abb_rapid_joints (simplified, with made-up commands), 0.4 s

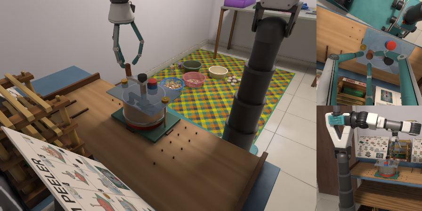R joints 48 77 -63 128 74 -85 -31, 423 -370 251, 1 0 -100, 15 99 0, 38, tips 0 -25 199, 22 13 199, -21 12 200. Torso joints 538. Base. Camera 866 172 567, -60 -53 -60, -65 76 -2
MoveAbsJ [48.0,76.5,-62.7,127.9,73.7,-84.8,-31.3], v10, fine, tool0;
g_MoveTo 37.6;
Set_thumb [0.0,-25.3,199.4];
Set_index [22.2,12.8,199.5];
Set_middle [-21.4,12.2,199.8];
Set_torso [537.6];
Set_base [0.0,0.0,0.0];

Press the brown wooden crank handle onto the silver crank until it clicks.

MoveAbsJ [46.1,75.9,-63.9,126.9,71.4,-82.7,-31.3], v50, fine, tool0;
g_MoveTo 37.8;
Set_thumb [0.0,-25.4,199.4];
Set_index [22.0,12.5,199.4];
Set_middle [-21.5,12.3,199.7];
Set_base [-0.1,0.0,0.0];
